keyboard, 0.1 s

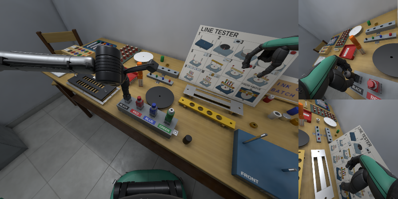R 410 228 337, 0 100 0, -23 0 97, 47, tips 15 16 125, 24 77 125, 6 78 125, -9 41 66, -21 39 60. L -100 308 298, -3 100 5, 24 6 -97, 20, tips 15 -28 124, 23 -63 125, 6 -63 125, -10 -43 56, -22 -41 51. Base. Camera 428, 0 78 63, 100 -1 0

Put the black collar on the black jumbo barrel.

R> x1 L> e6 x15 thumb 0 1 1 index 0 -1 1
